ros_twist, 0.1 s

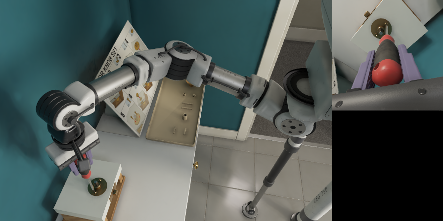R 783 242 290, 5 0 -100, 55 83 3, 33. Base. Camera 492 546 926, 13 -63 -76, -98 -19 -1

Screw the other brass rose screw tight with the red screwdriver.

twist: {linear: {x: 0.001, y: 0.001, z: -0.008}, angular: {x: 0.00, y: 0.02, z: 1.71}}
gripper: {position: 0.024}
cmd_vel: {linear: {x: 0.000, y: 0.000}, angular: {z: 0.00}}
